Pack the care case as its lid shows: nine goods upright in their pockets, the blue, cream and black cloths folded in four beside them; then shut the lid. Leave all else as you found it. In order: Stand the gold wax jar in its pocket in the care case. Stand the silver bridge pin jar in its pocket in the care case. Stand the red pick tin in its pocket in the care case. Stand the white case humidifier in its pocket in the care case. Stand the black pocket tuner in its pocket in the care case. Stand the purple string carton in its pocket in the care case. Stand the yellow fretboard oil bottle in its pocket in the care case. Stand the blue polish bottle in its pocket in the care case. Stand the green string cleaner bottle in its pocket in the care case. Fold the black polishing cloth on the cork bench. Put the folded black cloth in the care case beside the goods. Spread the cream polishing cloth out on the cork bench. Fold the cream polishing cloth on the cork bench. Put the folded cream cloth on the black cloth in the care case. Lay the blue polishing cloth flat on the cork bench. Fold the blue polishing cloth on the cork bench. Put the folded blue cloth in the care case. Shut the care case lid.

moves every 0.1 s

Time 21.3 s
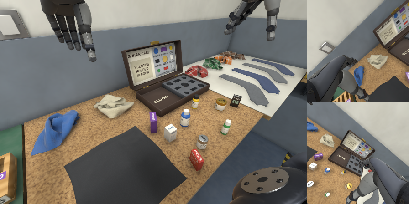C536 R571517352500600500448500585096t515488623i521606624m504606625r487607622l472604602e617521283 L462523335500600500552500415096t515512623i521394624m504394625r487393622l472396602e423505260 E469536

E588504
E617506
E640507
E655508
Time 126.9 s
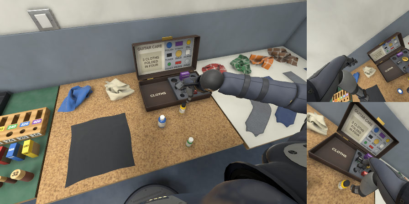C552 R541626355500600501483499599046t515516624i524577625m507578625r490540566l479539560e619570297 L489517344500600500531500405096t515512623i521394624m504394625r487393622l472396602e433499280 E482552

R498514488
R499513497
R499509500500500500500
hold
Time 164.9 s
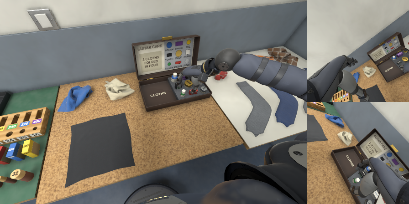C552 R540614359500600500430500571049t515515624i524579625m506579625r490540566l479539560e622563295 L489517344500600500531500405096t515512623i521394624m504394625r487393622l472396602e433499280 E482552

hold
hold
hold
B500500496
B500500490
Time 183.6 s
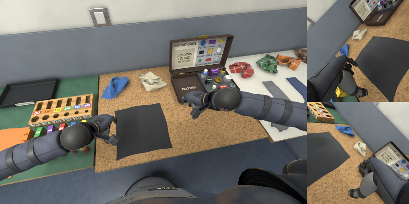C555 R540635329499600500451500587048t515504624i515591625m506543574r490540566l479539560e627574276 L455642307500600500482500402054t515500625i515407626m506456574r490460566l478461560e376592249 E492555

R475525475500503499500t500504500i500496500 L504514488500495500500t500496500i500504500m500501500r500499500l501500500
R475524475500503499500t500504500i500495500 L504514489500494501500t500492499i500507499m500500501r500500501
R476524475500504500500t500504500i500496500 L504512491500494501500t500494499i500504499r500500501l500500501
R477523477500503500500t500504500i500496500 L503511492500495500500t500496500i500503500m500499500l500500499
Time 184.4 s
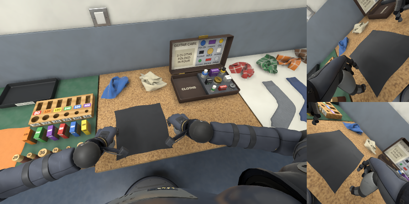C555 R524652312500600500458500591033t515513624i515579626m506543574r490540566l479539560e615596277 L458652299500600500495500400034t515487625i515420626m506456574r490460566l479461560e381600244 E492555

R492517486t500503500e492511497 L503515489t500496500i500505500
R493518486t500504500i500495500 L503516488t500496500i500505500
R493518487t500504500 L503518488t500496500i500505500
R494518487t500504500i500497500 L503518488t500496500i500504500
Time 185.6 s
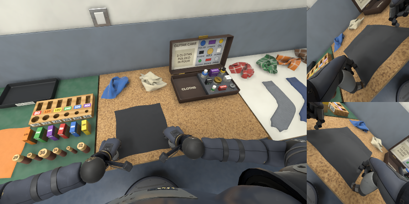C555 R520664304500600500458500591021t515522624i516572625m506543574r490540566l479539560e610604272 L460664291500600500494500400021t515478625i515428626m507457574r490460566l478461560e382604238 E492555

R501510500 L500509500
R500511500 L500511500
R500510500 L500511500
R500508500 L500508500
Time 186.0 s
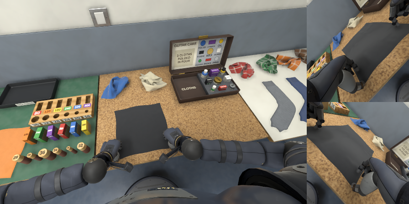C555 R520668304500600500458500591021t515521624i516572625m506543574r490540566l479539560e610605271 L460668291500600500494500400021t515479625i515428626m507457574r490460566l478461560e383605238 E492555

R500506500 L500505500
R500504500 L500504500
R500503500 L500504500
R500504500t501503500i500498500r500500499
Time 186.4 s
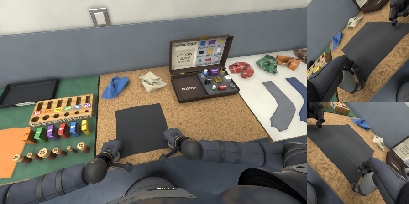C555 R519669304500600500458500591021t514521624i515572625m506543574r490540566l479539560e610606272 L460669292500600501494501400022t515479624i515428626m507457574r490460566l478461560e383605238 E492555

Rt501508499i500494499m500500498r500500497l500500498 L500504500
Rt502510499i501492499m500500497l501500497
Rm500500497r500500497
Rt501504500i500497500m500500497r500500497l501501497
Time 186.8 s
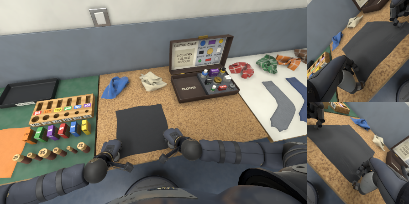C555 R519669304500600500458500591011t515529623i516566624m506543571r490540563l479539557e609606272 L460669292500600500494500400022t514479624i515428626m507457574r490460566l478461560e384605238 E492555

R501503500t501503500i500498500l500500498 Lt501499500i500501500
R501502500t500500501i499500500m500500499r500500499l500500499 L500503500t501493499i501506499m500500499r500500499l501500499
Rt500497501i499504501m500500505r500500505l500499504 Lt501487497i501513497m500500497r500500497l501500497
Rt500495501i499503501m500500502r500500503l500500502 Lt502477494i503522494
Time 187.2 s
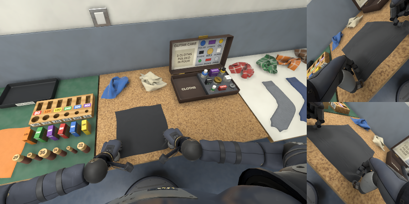C555 R519669304500600500458500591010t515530624i515566624m507543571r491540562l479539556e610606271 L460669292500600500494500400014t515474623i516433625m507457573r490460565l479461558e384606238 E492555

Rt500494501i499503501m500500502l500500502 Lt502475492i503524492m500500497r500500497l501500497
R501502500t500494501i499503501m500500502r500501501l500500502 Lt502485495i502514495m500500497r500500497l501500498
Rt500494501l500500502 Lt500495499i500505499m500500497r500500497l500500498
Rt500502500i500499500 Lt500497500i500503500r500500499
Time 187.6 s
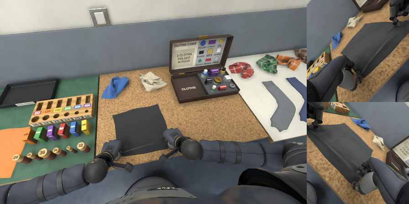C555 R519669304500600500457500591015t515525624i515568625m507543574r491540566l479539560e610606271 L460670292500600500494500400000t516461621i517445622m507457569r491460561l479461555e384606238 E492555

Rt501510498i501492498m500501498r499500499l500500498 L499500500t500503502i499498502m500500502r500500502l500500501
Rt501516496i502486496m500500497r500500497 Lt500509503i499491503r499499504l500501502
Rt501515496i502487496m500500497l501500497 Lt499511503i498488503l500500502
Rt501508498i501493498m500500497r500500497l501501497 Lt499511502i498488502m500500502r500500502l500500502
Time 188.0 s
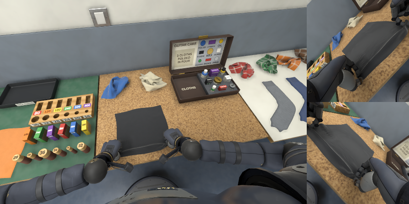C555 R520670304500600500458500591000t516540621i517556622m507543571r490540563l479539557e610606271 L460669291500600500494500400006t515468624i516439624m507457571r490459564l479461557e383605237 E492555

Rt500500501i500500501m500500497r500500497 Lt500509502i499490502m500500502r500500502
Rt499497502i499503502m500500497l500500498 Lt500507501i499492501m499500502l500500502
Rt499496502m500500497r500500497l500500498 Lt500503500i499493501m499500502
Ri499503501r500500499 Lt500495499i500501500
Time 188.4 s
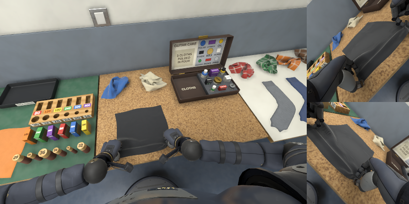C555 R520669304500600500458500591000t515538623i516557624m507544567r490540560l479540554e610606271 L460669292500600500494500400015t515475624i515433625m506457574r490460566l478461559e383605238 E492555

Rt500495501i499504501m500500502r500500502l500500502 Lt501489498i501508498m500500499r500500499l501500499
Rt500493502i499506502m499500505r500500504l500500502 Lt501481496i502516496m500500497r500500497l501499498
Rt500492502i499506502l500499505 Lt502477492i503522492l501499497
Rt499495502i499504502m500501503 Lt503476490i504522490m500500497r500500497
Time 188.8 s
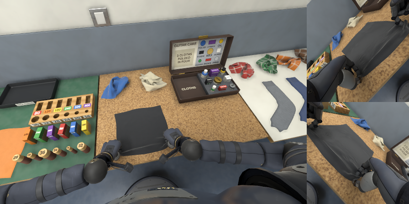C555 R520669304500600500458500591004t515533624i516561625m506543572r491540563l479539558e610606271 L460670291500600500494500400000t516460622i516444623m506457571r490459563l479460557e384605237 E492555

Rt499496501m500500502r500500502 Lt502483493i503516493m500500497r500500497l500500498
Rt500503500i500499500m500500502r500500503 Lt503480491i504519491m500500497r500500497l500500498
Rt500510497i501492497m500499500r499500500l500501499 Lm500500497r500500497l500500498
Rt502518495i503485495m500500497r500500497l501500497 Lt503477489i504523489m500500497r500500497l500499498
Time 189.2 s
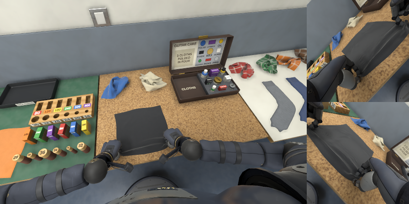C555 R520669304500600500458500591000t515537623i516557624m506543573r490540565l478539558e610606271 L460670291500600500494500400000t516459621i516444623m506456568r490460560l479460554e384605237 E492555

Rt502523491i503480492r500500497l501501497 Li505524489m500500497l500499498
Rt502519492i503483493m500500497r500500497 Lm500500497r500499497l500499498
Rt503525488i504477488m500500497r500500497l501501498 Lt503475488i504525487m500500497l500499498
Rt504526487i505476487m500500497l500500498 L500501500t503474488i505525487m500499498
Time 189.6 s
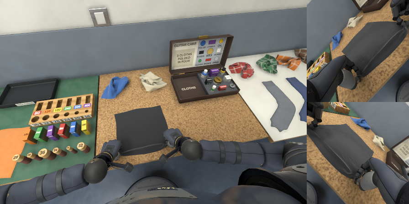C555 R520669304500600500458500591000t516541623i517554623m506543569r490540561l479540555e610606271 L460670291500600500494500400000t516460622i517444623m506456564r490459557l478459551e384605237 E492555

Rt504527487i505475487m500500497r500500497l500500498 Li505526487r500499499
Rt503527486m500500497l500500498 Lt503474487m500499499
Ri505474486m500500497r500501498l500501498 Lt503473487i505527486r500499499
Rt504528486m500500497r500501498l500501498 Lr499499499
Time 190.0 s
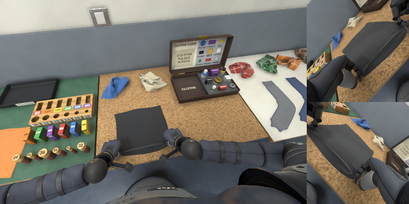C555 R520669304500600500458500591000t515541623i517554624m507544565r490541558l479541553e610606271 L460669291500600500494500400000t516459622i517444624m506455563r490458556l478459551e384605237 E492555

Rm500501498
Rm500501498r499501499l500501499 Lt503472486
Rm500501499l500501499
Rr499501499 Li505528485
Rr500502499
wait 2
R500498502 L500498501t503472486
R499494503499501499500 L499494502499500500500
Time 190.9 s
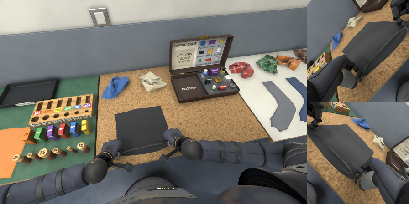C555 R520669304500600500458500591000t515541623i517554624m507545563r490543556l478542551e610606271 L460669291500600500494500400000t516459623i517444624m506455563r489457556l478458551e384605238 E492555

R499489505498501499500 L499489505498500500500i505528485
R499485506498500499500 L499486506498500500500
R499484506498500499500 L499484507498500500500
R498484507498500499500e498494513 L499484507498500500500
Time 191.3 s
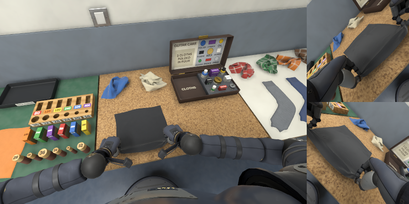C555 R519663306501600497458503591000t515541623i517554624m507545563r490543556l478542551e609605274 L459664293500600497494497400000t516459623i516444624m506455563r489457556l478458551e383604240 E492555

R498484508498500499500 L498484509497500501500
R498483511497500499500 L498484510497500501500
R497483513497500498500 L498483513496499500500e498493516
R496483516497501498500i505474486 L497483515496499500500
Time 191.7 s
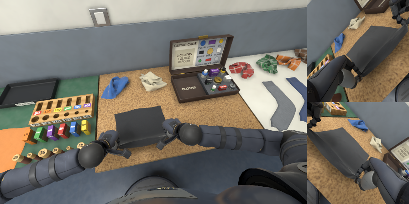C555 R518656310503600494458507591000t513542622i517554624m507545563r490543556l478542551e608602280 L458657298499600493495493400000t516459623i516444624m506455563r489457556l478458551e382602245 E492555

R496483516496501498500 L497483517496499500500
R497484517496501499500t506528486 L497484517496499500500
R497485518497501499500 L497484518496499500500
R496486519496501498500 L496486519496499500500
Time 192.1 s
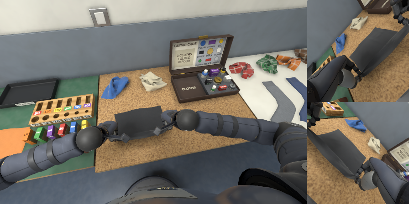C555 R517650317505599488460513591000t512542623i517553623m507545563r490543556l478542551e605601286 L457650305500599487496487401000t516459623i516444624m506455563r489457556l478458551e383599252 E492555

R495489521496501498500i505474486 L495489521496499500500
R495492523496501498500 L495492522495499500500
R495494523496502498500 L495494523495498500500
R496494522496502498500 L496494523496498500500
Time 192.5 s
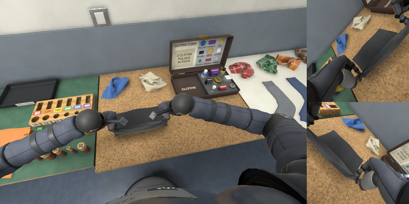C555 R515646326508598482462520590000t511541623i517552623m507545563r490543556l478542551e599599293 L455646314500598480498480402000t515459623i516444624m506455563r489457556l478458551e384598258 E492555

R497495518496501499500t508529486 L497495518496499500500
R497496513497501499500 L497497513
R498498507t508529485 L498498507499500501500
Ri505474485
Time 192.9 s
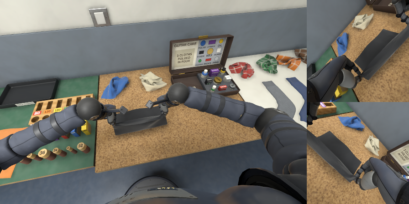C555 R514644332509597477464524590000t511542623i517552624m507545563r490543556l478542551e596598297 L454644319500597476499476403000t515459623i516444624m506455563r489457556l478458551e386597262 E492555

hold
hold
hold
hold
R500501500
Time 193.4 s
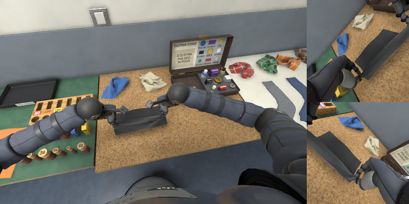C555 R514644332509597478464524590000t511541623i517552624m507545563r490543556l478542551e596598297 L454644320499597476499476403000t515459623i516444624m506455562r489457556l478458551e386597263 E492555

hold
R501501500
hold
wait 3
R500500500
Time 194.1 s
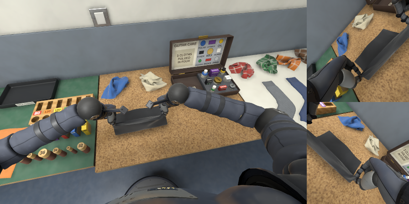C555 R514645332509597478464524590000t511541623i517552624m507545563r490543556l478542551e596598296 L454644320499597476499476403000t515459623i516444624m506455562r489457556l478458551e386597263 E492555

R499502503 L499503503499499500500
R499505508499500499500 L498505507498499500500
R498508513497500499500e493498507 L497508512497500500500
R498510517496501499500e491498508 L497510515497500500500
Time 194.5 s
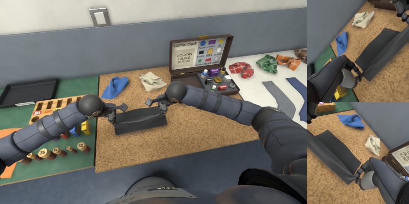C555 R513647336510596475464527589000t511542623i517552624m507545563r490543556l478542551e594598298 L453647323500596473500473404000t515459623i516444624m506455562r489457556l478458551e387597264 E492555

R498511518497501499500e490500507 L497512516497499500500
R498511518497501499500e488501507 L496512515497499500500
R498512517497500499500e488500507 L496511515496499500500
R498512518497500498500 L496511515496499500500
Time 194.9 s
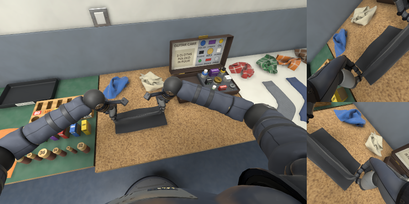C555 R512652343512595470466532588000t511542623i517552623m507545563r490543556l478542551e589598301 L452652330500595468501468405000t515459623i516445624m506455562r489457556l478458551e390598268 E492555

R498512517497501498500t508529485 L496512515497499500500
R497512515497501499500 L496513514497500500500
R498513514498501499500 L496513514497500500500e506499509
R498513514498501499500 L497513513497499500500
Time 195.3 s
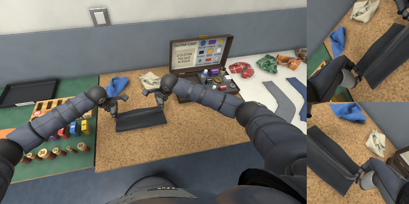C555 R511657350513593465468537587000t510542623i517551623m507545563r490543556l478542551e583599304 L450657335501593463502463407000t515459623i516445624m506455562r489457556l478458551e394598272 E492555

R499513513498501499500i505475486 L496513513498499500500
R499513513498500499500 L497513512498499500500
R498512511498500499500 L497512511498499500500
R499510509498501499500 L497510509498500500500
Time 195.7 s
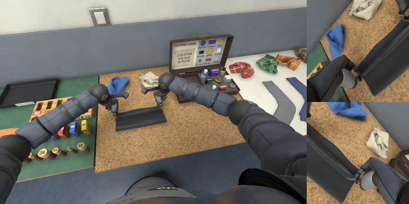C555 R510662355514591462469541586000t510542622i517551623m507545563r490543556l478542551e578599305 L450662340502591460503460409000t515459623i516445624m506455562r489457556l478458551e398599275 E492555

R499509507 L497509507
R500509506499500499500 L498508506499500501500
R500507505 L498507504
R501505504 L498505503499500500500
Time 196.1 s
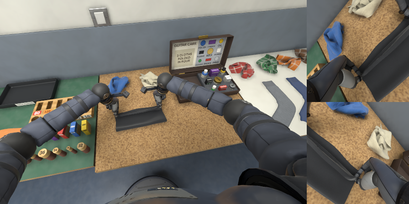C555 R510666357515591460469542585000t509542622i517551623m507545563r490543556l478542551e574600306 L449665343501591458503458409000t515459623i516445624m506455562r489457556l478458551e400600277 E492555

R501502502500500500500 L499503501
R501501500
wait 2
Rt509526488i505478488m500500501r500500501l500500501 Lt503474488i505525488
R501499500t507515495i502488495m500498503r500499502 Lt503477489i504523489
Rt506499501i499502501m500500506r500499505l501499504 L498499500t503479491i504521491m500500501r500500501
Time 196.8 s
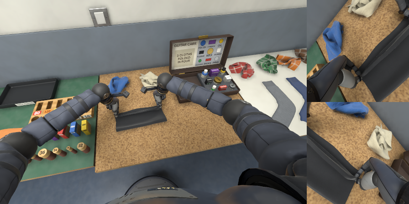C555 R510666357514591460469542585000t509542622i517551623m507544564r490543557l478542552e573600306 L449666343501591458503458409000t515460623i516445624m506455562r489457556l478458551e401600277 E492555

R501498500t506493502i499507502m500499506r500498505l501498505 L498498500t501489496i502511496m500500504r500501504l501502502
R501498501t507490502i498511502m500500505r500499504 Lt500503500i500498500m500501508r501502508l500501505
R500498501t505491501i499510501 L500498500t500508501i499494501r500501506l500502505
R499498500t501492500i499508500m500500502r500500502l500500502 L501497501t499512501i498490501
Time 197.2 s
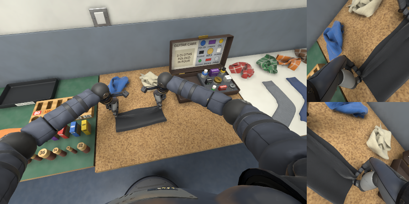C555 R510666358515591460469542585005t516533625i515561626m507544571r490541562l479540556e573599307 L448665343501591458503458410000t515462623i517443624m506456569r490459563l478460555e401600277 E492555

R499497500t500496500i500503500m500500502r500500502 L500497502t499509501m500500502r500500502l501500502
R500497501t499496500i500503500m499500502r500500502l500500502 L500497501t500507500i499493500m500500502r500500502l501500502
R500497501m499500502r500500502 L500497501m500500502r500500502
R500495501501500501500t499495500i499505500m500500502 L500496501502500500500t500505500i500495500m500500502l500500502
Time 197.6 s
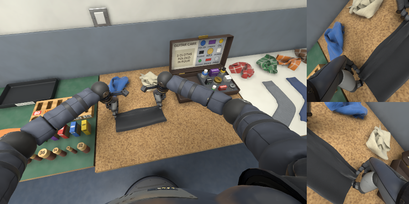C555 R510665358515591460469542585012t516527625i515566626m506544573r490541564l478540558e573599307 L449664344501591458503458409013t515473624i515434625m506456572r490459565l479461558e401599278 E492555

R499492501503500501500r500499501l500499501 L500493501504500500500m500500502r500501501
R500490502505500502500t500495500i500506500r500499501 L499490501505500500500t500505500i500495500
R500487502506500502500 L499487502506500500500
R500485502507500503500t500495500i500505500l501500500 L499485502507500500500t500505500i500495500
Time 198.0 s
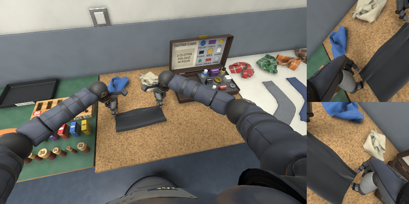C555 R510661359512593466468536588020t515522625i515572626m507544574r490540566l478539559e576599306 L448660345501593464503464407021t515478624i515429625m506456574r490460566l478461559e398598276 E492555

R501482502509500503500 L499482501509500501500
R504479502511499504500t500496500i500503500 L496479500511501501500t500503500i500497500
R505475500513498505500t500498500 L495475498514502500500
R506476498512498505500e525494493 L495475496514502500500t501502500i500499500
